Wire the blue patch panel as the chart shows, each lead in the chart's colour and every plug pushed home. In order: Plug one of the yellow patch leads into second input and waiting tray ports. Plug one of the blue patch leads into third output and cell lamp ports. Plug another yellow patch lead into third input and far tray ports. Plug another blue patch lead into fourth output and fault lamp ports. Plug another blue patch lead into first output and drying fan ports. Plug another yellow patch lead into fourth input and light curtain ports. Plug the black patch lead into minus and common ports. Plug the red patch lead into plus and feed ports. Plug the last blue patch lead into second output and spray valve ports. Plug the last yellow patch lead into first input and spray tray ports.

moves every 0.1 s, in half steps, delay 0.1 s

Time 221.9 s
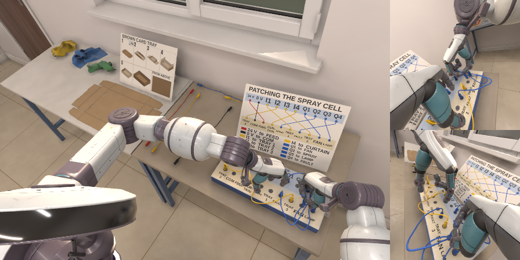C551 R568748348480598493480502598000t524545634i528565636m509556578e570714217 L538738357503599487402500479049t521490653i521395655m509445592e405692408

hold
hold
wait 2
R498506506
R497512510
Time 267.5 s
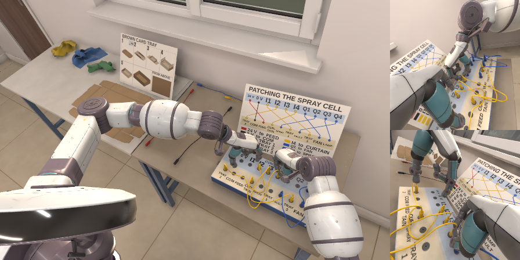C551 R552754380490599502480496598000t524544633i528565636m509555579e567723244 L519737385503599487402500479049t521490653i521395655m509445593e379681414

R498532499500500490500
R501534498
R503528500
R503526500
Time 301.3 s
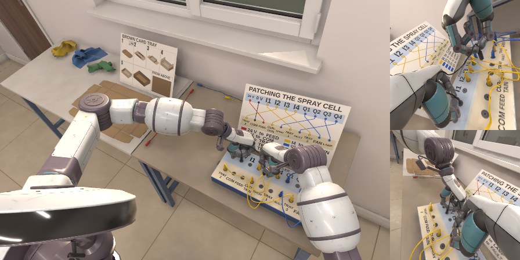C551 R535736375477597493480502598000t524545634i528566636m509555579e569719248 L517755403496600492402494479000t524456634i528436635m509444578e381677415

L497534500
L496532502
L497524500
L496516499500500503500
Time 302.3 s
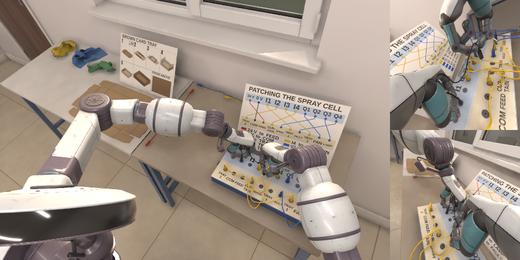C551 R535736376477597493480502598000t524545634i528566636m509555579e569719248 L517755403495600493402494479000t524456633i528436635m509444578e382677415

L501534498
L497536500
L494534501
L491534499
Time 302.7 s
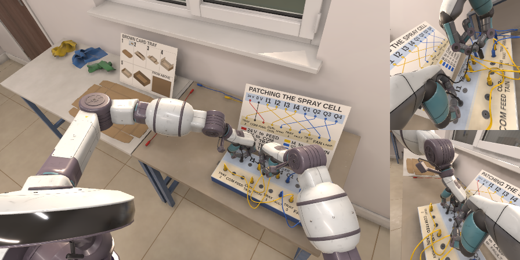C551 R535736375477597493480502598000t524545634i528566636m509555579e569719248 L517755403496600493402494479000t524457633i528436634m509444578e382677415

L492534494
L496530492
L500526490
L501526491
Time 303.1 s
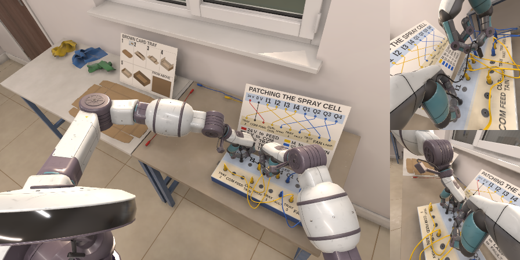C551 R535736376477597493480502598000t524545634i528566636m509555579e569719248 L516756403496600493402494479000t524456633i528436634m509444578e382677415

L505526494
L502526497
L501526498
L500526497
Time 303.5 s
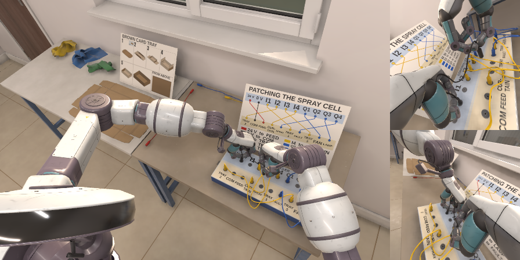C551 R535736376477597493480502598000t524545634i528566636m509555579e569719248 L517756403495600493402494479000t523456633i528436634m509444578e382677415

L496524495
L496516495
L497506498
L497504498
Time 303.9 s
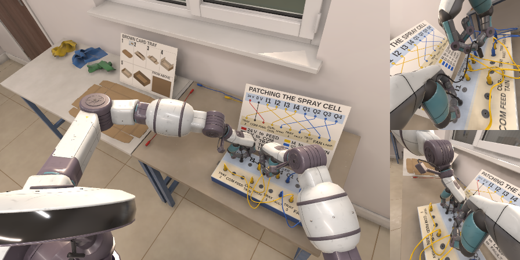C551 R535736376477597493480502598000t524545634i528566636m509555579e569719248 L517756403495600493402494479000t523456633i528436635m509444578e382677415

hold
hold
hold
hold
L500506497t501496500i500503500m500500502
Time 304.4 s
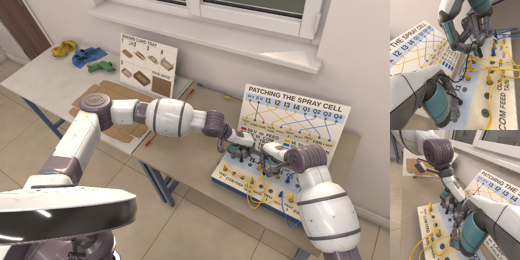C551 R535736376477597493480502598000t524545634i528566636m509555579e569719248 L517756403495600493402494479000t523455634i528435635m509444578e382677415

Lt502507510i497488512m500501506
Lt494525517i495470517m500500507
Lt497530516i494462516m500501506
Lt500524508i496469508m500501509
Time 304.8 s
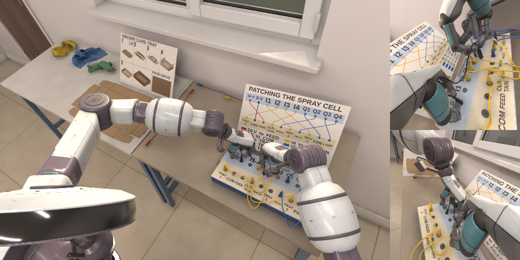C551 R535736375477597493480502598000t524545634i528566636m509555579e569718248 L516756403495600493402494479020t521471648i524416650m509445584e382676415

Li499486502m500500507
Lt501506501m500500505
hold
L500498500
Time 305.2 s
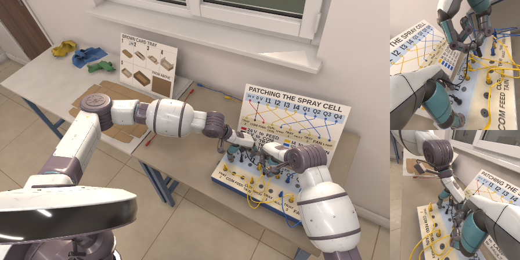C551 R535736376477597493480502598000t524545634i528566636m509555579e569719248 L516757403495600493402494479048t522489653i522395654m509446593e382677415

L500498500
L500496500
L500494500
L499490502
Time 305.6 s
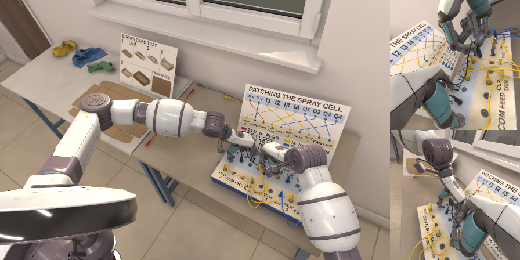C551 R535736376477597493480502598000t524545634i528566636m509555579e569719248 L516756403495600494402494479048t522490653i522395654m509446593e382677415

L499486504
L499478509
L497468515e495476504
L488462523498500499500e485472504
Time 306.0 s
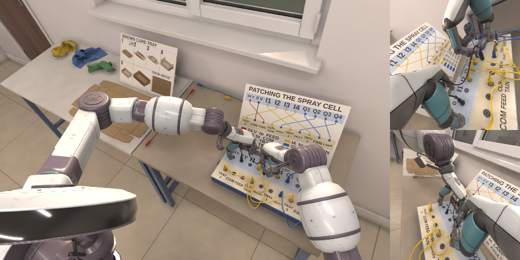C551 R535736376477597493480502598000t524545634i528566636m509555579e569719248 L516752404495600493402494479048t522490653i522395654m509446593e381675415

R497500500 L479458532497500498500
R488500503 L465462538496500495500
R475496511 L453468545493500492500
R460492518 L440474538493500492500
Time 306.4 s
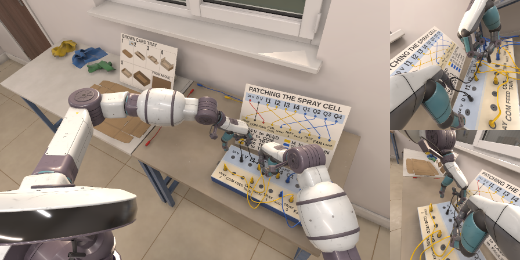C551 R533736377476597493480502598000t524545634i528566636m509555579e569719249 L509742412498600491402497479048t522489653i522395654m509446593e371670416

R444490523 L433482521493500492500e421492492
R430490528 L431486497495500494500e421490489
R423488531 L428490473495500496500e423492486
R426490530 L430490454
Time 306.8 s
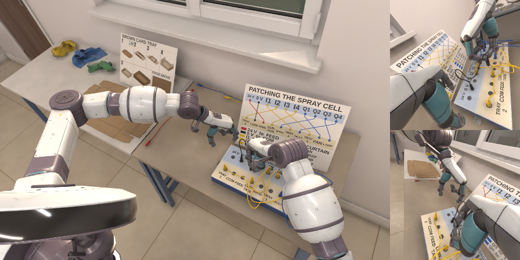C551 R521734382476597493480502598000t524545634i528566636m509555579e567721256 L497739414503599488402500479048t522489653i522395654m509446593e358669414

R434500526500498500500 L431494442
R450514521 L435496440
R465530514 L443496446
R480540507 L455496460e456492485
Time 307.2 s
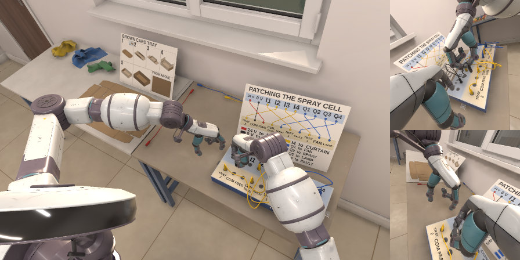C551 R507736387477597493479502598000t524545634i528566636m509555579e561725266 L480738400503599487402501479048t522489653i522395654m509446593e339668409

R493546502 L471498472e471488492
R500544500 L485500484
R500536500 L495500494
R500524500
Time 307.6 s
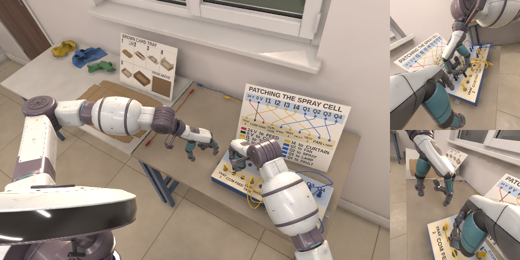C551 R506745388476597493479502598000t524545634i528566636m509555579e559729264 L476737396503599487402500479048t522489653i522395654m509446593e335667408

R502514501
R500508500
hold
hold
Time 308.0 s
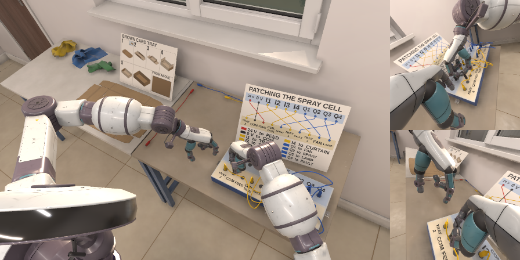C551 R506747388476597493479502598000t524545634i528566636m509555579e559729263 L476737396503599486402500479048t522489653i522395654m509446593e335667408

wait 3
R502500501506500502500
R503500500511500505500
R501506498511500505500
R501512496508502503500
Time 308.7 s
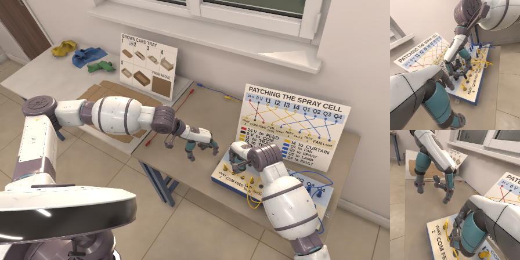C551 R507747388475597497479498598000t524545634i528566636m509555579e558730261 L476738397503599486402500479048t522489653i522395654m509446593e335667408

R501514488
R503510482502500501500
R505504476
R507502470
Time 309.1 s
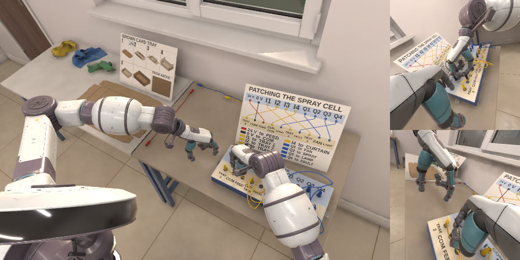C551 R507750386473596500480494598000t524545634i528566636m509555579e558732256 L476737396503599486402500479048t522489653i522395654m509446593e335667408

R507500470
R504496474
R502486487
R500476503
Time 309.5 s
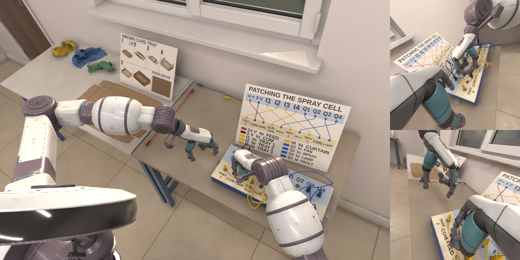C551 R508750380473596501480494598000t524545634i528566636m509555579e560731249 L476737396503599486402500479048t522489653i522395654m509446593e335667408

R497476520
R495484531
R492496534
R493508530
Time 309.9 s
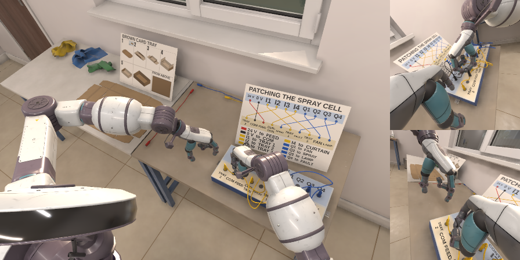C551 R508745383473596500480494598000t524545634i528566636m509555579e560730254 L476737396503599486402500479048t522489653i522395654m509446593e335667408

R496514519
R499514509
hold
hold
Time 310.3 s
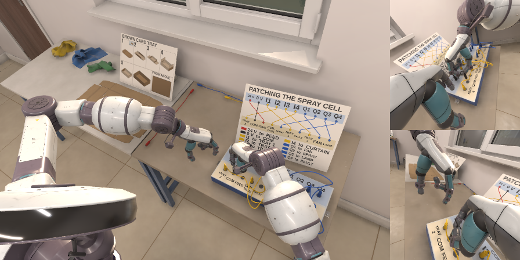C551 R507748387473596500480494598000t524545634i528566636m509555579e558731258 L476737396503599486402500479048t522489653i522395654m509446593e335667408

hold
hold
hold
R499506502
R498512503
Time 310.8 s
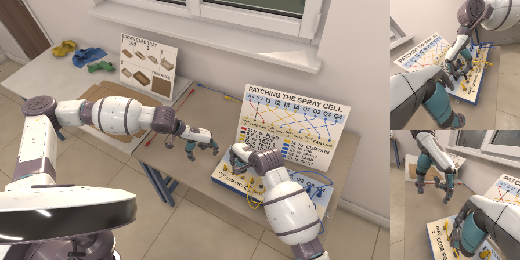C551 R507748387473596500480494598000t524545634i528566636m509555579e558732258 L476737396503599486402500479048t522489653i522395654m509446593e335667408

R498514503
R499512502
R500514500
R501516498
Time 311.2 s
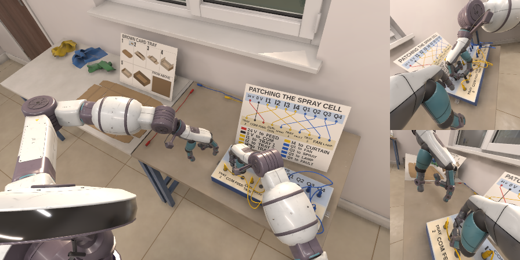C551 R506751388473596500480494598000t524545634i528566636m509555579e557732258 L476737396503599486402500479048t522489653i522395654m509446593e335667408

R500516497502500501500
R501514496504500501500
R501512498
R501510498
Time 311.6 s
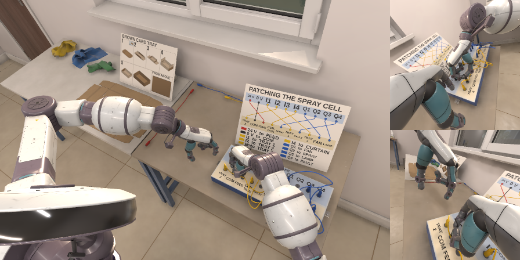C551 R506753387473596502480492598000t524545634i528566636m509555579e557734256 L476737396503599486402500479048t522489653i522395654m509446593e335667408

hold
R500506500
hold
hold
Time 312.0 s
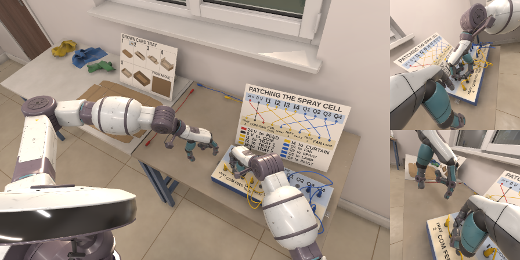C551 R506753387473596502480492598000t524545634i528566636m509555579e557734255 L476737396503599486402500479048t522489653i522395654m509446593e335667408

R497510500504500488500
R496514499506502475500
R494518498506502472500
R494524498505502476500
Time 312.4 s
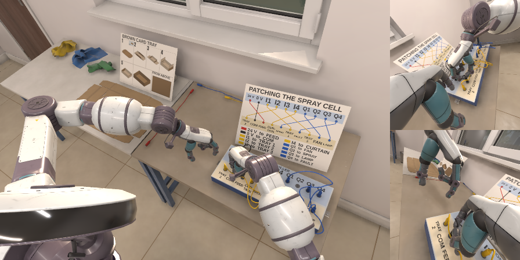C551 R506754388486599506479491597000t524545634i528566635m509555579e556734256 L476737396503599486402500479048t522489653i522395654m509446593e335667408

R498532499502502484500
R501536498
R503532500
R503522500
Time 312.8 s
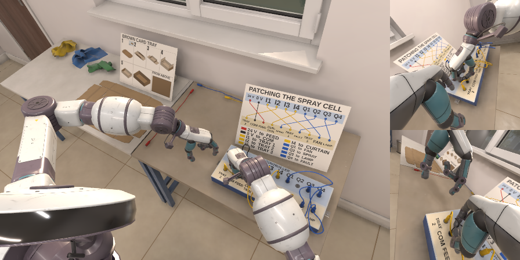C551 R507756388493599508480491597000t523545632i528567635m509555579e556735256 L476737396503599486402500479048t522489653i522395654m509446593e335667408

R500514500
R500506500
R498506499
hold
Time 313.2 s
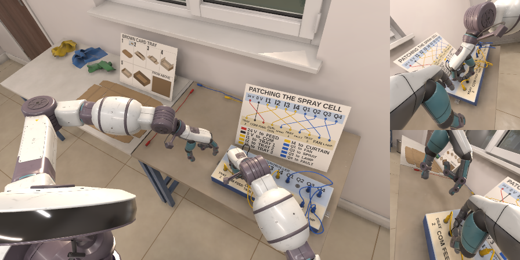C551 R507756388493599507480492598000t523545633i528567636m509555579e556734256 L476738396503599486402500479048t522489653i522395654m509446593e335667408

hold
hold
hold
R500506500t502503501i501496500m500501501 L500490503t500497497i500505494
Rt501492510i497511511m500500506 L500474503t501492490i501508488
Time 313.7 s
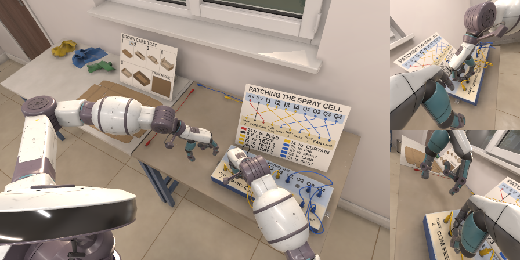C551 R507756388493599507480492598000t523545634i528566636m509555579e556734256 L476737397503599486402500479046t522488652i522397653m509446593e335667408

R500504500t499475518i495528517m500499511 L502450504t502489483i502509484
R498508499t495473516i494535515m500501509 L504432508t502491484i502508487
R498512499t495463514i497528507m500500507 L504420515t501492490i502509493
R502496501t501480504i498522502m500500504e507492500 L501422523502500501500t500492496i501510498e497464500
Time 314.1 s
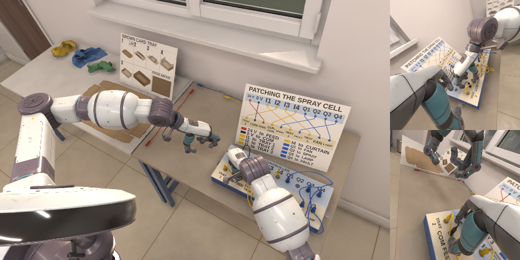C551 R507756387493600507480492598039t520518652i522599654m509555590e556735256 L477723398503599486402500479027t524475634i525410635m509446593e335662408

R503484502t503492502i499516501 L492440539504502501500t500490499i501510500e491468499
R506476502t501499500 L482468556504504501500t500493500i501505500e482482494
R512466504t500502500 L471498573506504502500t500497500i500504500e481498491
R521454505t499501500i500501500 L466518587507504500500t500501500i500502500e478506489
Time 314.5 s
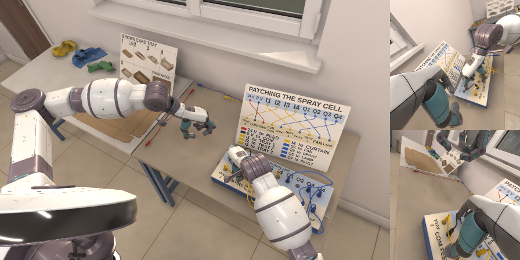C551 R508751388493599507480492598054t521510653i521614655m509555593e558732257 L473715410502600490402500481013t524466633i526419635m509446593e332658407

R529438501i500499500 L463530595509504501500t500499500e480506490
R531426495i500497500 L463532595509504501500t500497500e481508491
R528414488i500494500 L463530595509504501500t500500499i500501499e489506495
R525406483i500494500 L462532593510504503500t500498499i500503499m500500497
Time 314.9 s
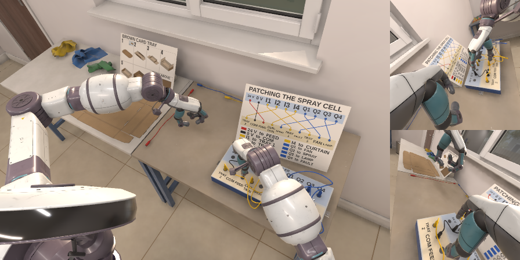C551 R514735387493599507480491598051t521510654i521610655m509555593e563725259 L465721430501600496401501485011t524465633i526420635m509446593e328659405

R522410484i500495500 L462532593510504503500t500501500i500501500m499500500
R519422484 L462532593509504501500t500499500i500501500m499500500
R514444488 L463532595510504500500t500499501i500498501m500500502
R508464493 L463532595512504501500
